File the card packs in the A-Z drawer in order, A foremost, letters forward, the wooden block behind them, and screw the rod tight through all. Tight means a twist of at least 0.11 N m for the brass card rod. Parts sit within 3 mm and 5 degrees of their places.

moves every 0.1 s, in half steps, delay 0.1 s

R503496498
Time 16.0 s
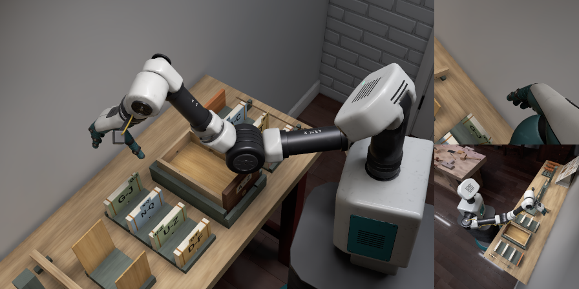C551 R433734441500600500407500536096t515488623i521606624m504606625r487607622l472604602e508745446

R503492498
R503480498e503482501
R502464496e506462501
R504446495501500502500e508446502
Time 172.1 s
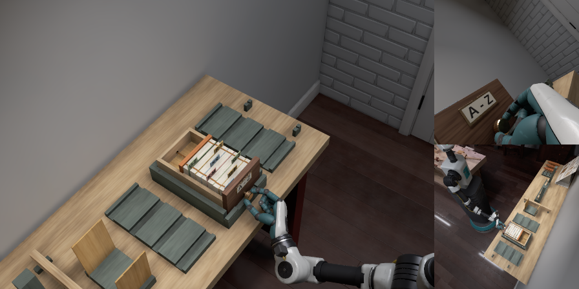C551 R511800447421501562558467574008t515531624i515565625m506543571r490540563l479540557e601780374

R502498499471500525500m500500497l501501498
R501498497470500523500t505527489m500500497r500500497l500500498
R501498497472500522500
R501498497470500523500m500500497r500501497l500500498
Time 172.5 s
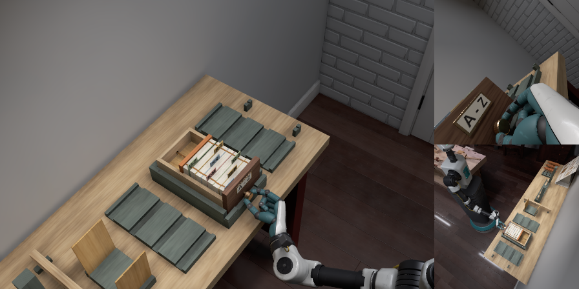C551 R512799447421500562562492578008t513531624i516564625m506543567r490540560l479540554e602781370

R501498497470500523500
R501498497472500522500
R501498497478500518500t509527489m500501498r499501499l500501499
R501498497485500513500
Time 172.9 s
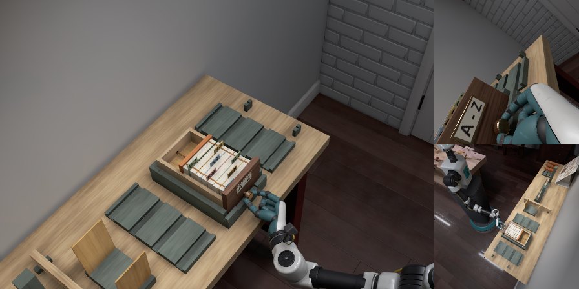C551 R512799447421500562561517578008t511531624i516564625m506543565r491541557l479540552e603782368

R501498497488500508500
R501496497502500499500t510528489i503475490m500501499r500501499l500501499
R501496497505500497500
hold
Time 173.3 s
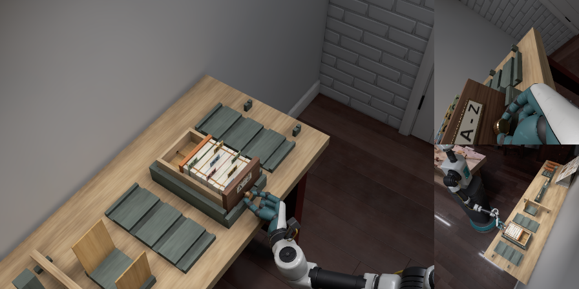C551 R512799447421500562560526576008t511531624i515564625m506545563r490542557l478541552e603782367

hold
hold
R501496497493500507500t511528489
R501496497485500513500
R501496497480500516500
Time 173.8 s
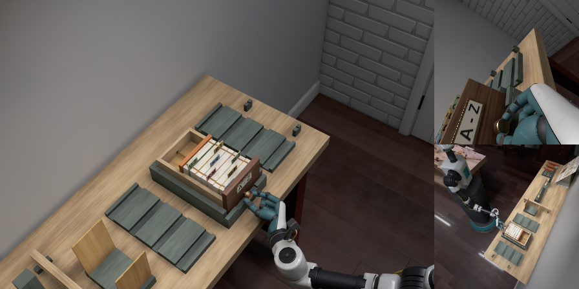C551 R512800447421500562559527576009t512531624i516564625m506545562r490542556l478542551e603782367

R501496497480500516500
R501496497480500516500
R501496497505500497500
Rt513528489r500501500
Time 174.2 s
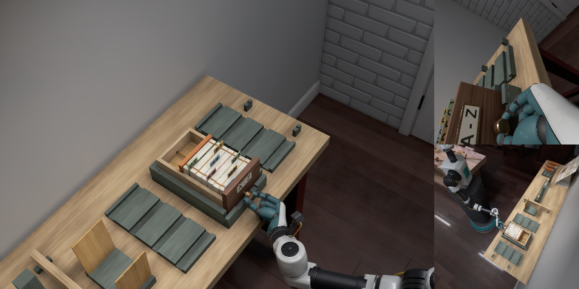C551 R512799447421500562556542571009t511531624i516564625m506545562r490542556l478542551e603783366

hold
hold
R502496499498500501500
Rt509520493i502482494
Rt502506499i500495499
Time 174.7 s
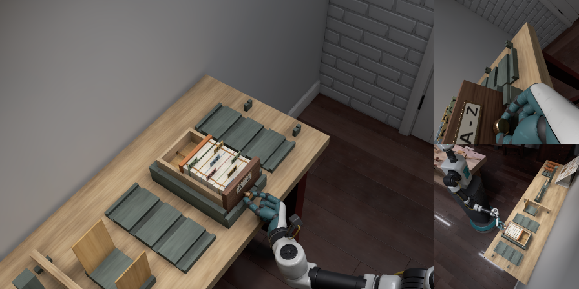C551 R511800447421500562558535574009t513531624i516564625m506545562r490543556l478542551e603782366

R502496496t500499500i500501500
Rt500497500i500503500
R505496494t501494500i500505500m500500501
R519496485t503480500i500519500m500499505r500500503l500499501
R534496479t502480500i499519500m500499506r500498506l501498505
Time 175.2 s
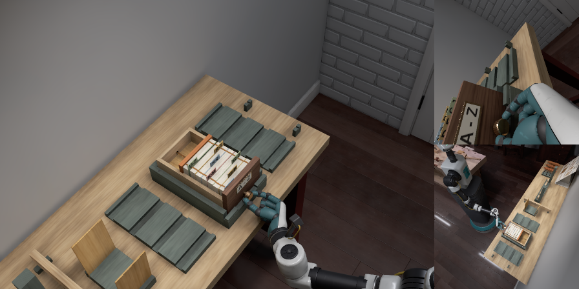C551 R512799446421500562558535573015t512527624i516567625m506545562r490543556l478542551e604783366

R549494490t501486500i499512500m500500506r500496505l500498504
R562492508t501495500m500500506r500498505l501499506
R574488529m500499505r500499504
R581486539m500499504r500501503l501500503
